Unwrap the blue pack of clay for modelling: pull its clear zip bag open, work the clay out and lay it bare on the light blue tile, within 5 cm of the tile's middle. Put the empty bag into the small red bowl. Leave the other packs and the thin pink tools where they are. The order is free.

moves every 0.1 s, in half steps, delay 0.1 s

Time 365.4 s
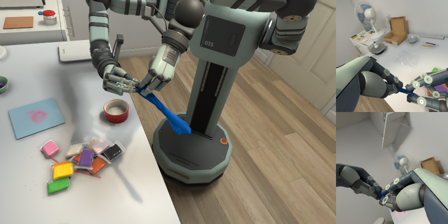C544 R487590360587500451452474416001t513529606i520543606m504542607r492535547e448577468 L494586355453588498501502600000t505465604i518467602m506454608r492464547e582538390

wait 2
Rr500501499 Lt510477490i498504498m497516491
Lt509491496i502493502m498505495r500501503
Lt508508500i503482503m499493497r500502507
Lt508514501i502476503m499489498r500501506
Lt509516501i500480501m499489498r500501505
Lt509513501r500500503
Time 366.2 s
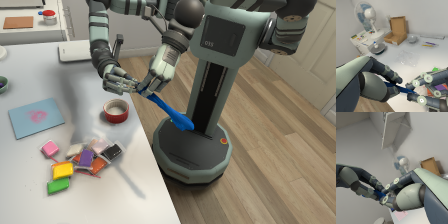C544 R487590360587499451452474416001t513529606i521544606m504541607r492536546e448577468 L494586355453588498501502600013t507474604i521449605m506446605r492466553e582538390

Rt500515495 Lt508508500m499498500
Lt506504500i500499500
Lt504501500
Ri498492497 Lt502499500
Lt501498500
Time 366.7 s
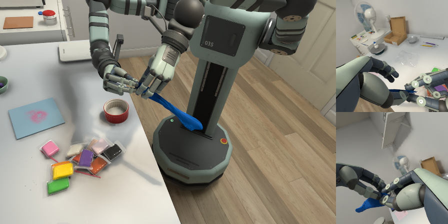C544 R488590360587500451453474416000t514530605i521545606m504541607r492536546e448577468 L494586355453588498501502600030t516484604i520442605m505442605r492466555e582538390

Lt497496500
Lt496495500
hold
Lt497496500
hold
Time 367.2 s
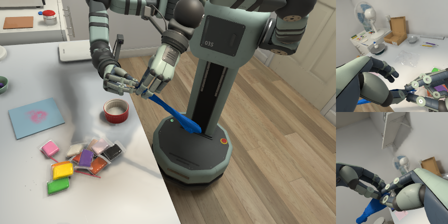C544 R488590360587500451453474416000t514530605i521544606m504541607r492536546e448577468 L494586355453588498501502600026t513480604i520442605m505442605r492466555e582538390

hold
hold
L513482499
L521466498
L526456499t501500500
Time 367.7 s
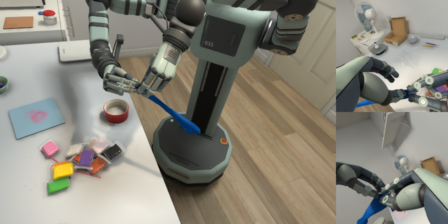C544 R488590360587500451453474416000t514530605i521544606m504541607r492536546e448577468 L496582355453588498501502600023t512478604i520442605m505442605r492466555e583536391

L523460499t501501500e514474515
L516474499
hold
hold
hold
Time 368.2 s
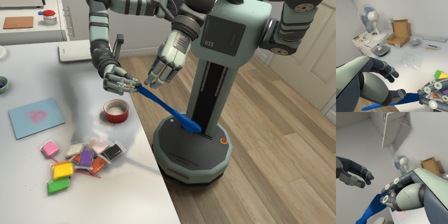C544 R487590361587500451453474416000t514530605i521544606m504541607r492536546e448577468 L498577354453588498501502600024t512479604i520442605m505442605r492466555e586533392

hold
Lt500504501i500496501m500498501r500500501
Lt500513502i500486502m500491502r500501511
L503498502t500524501i499477501m499480502r499494532
Lt500527498i498477499m499474500r497463545
Lt500520497i498483497m498480499r498448535
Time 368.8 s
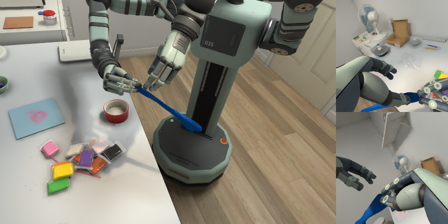C544 R488590360587500451453474416000t514531605i521543606m504541607r492536546e448577468 L498577355453588498501502600073t512504605i519417606m504419607r490449597e586533392

Li498491497m499487497r499455515
Lm499494499r500478501
Lm500497499r500488498
Li500497499
R502498501496498502500 L502502501500504497500t500497501i500501500m500504500r500501499
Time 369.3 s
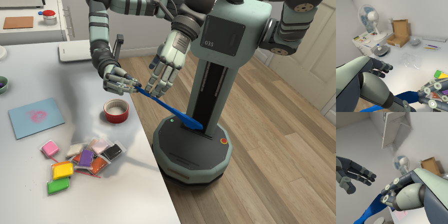C544 R488590360587500451453474416000t514532605i521542605m504541607r492536546e448577468 L498577355453588498501502600081t512510603i517414605m503411605r490411603e586533392

R502498501489496505500 L502506501503512492500t500494501i500505500m500507500r500507499
R503498500485496507500 L502510501505518489500t500491501i500508500m500510500r500511500
R503500500484496506500 L500510500505522486500t500489500i501507499m500511500r500511500
R503500500484496506500 L499510502505522486500t500489500m500511500r500511500
R502500501484496506500 L499512502505522486500t500489500i500505499m500511500r500511500
